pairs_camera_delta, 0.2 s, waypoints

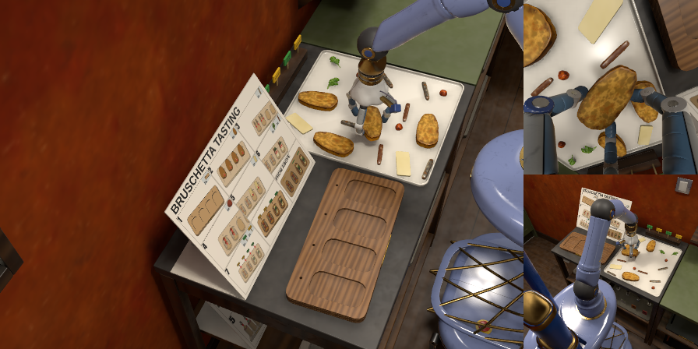R 263 -136 1658, 6 61 79, -99 12 -2, 63, tips 0 -45 145, 32 19 144, -32 18 144. Base. Camera 1309, -7 -62 -78

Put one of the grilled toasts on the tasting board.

position x=-26 y=+94 z=-69 rotation rx=+1.7 ry=+20.4 rz=+25.3 grip=-16 thumb thumb_x=+0 thumb_y=+12 thumb_z=-2 index index_x=-1 index_y=-8 index_z=-1 middle middle_x=+0 middle_y=-7 middle_z=-1 | base forward=+0 left=+0 turn_left=+0.0
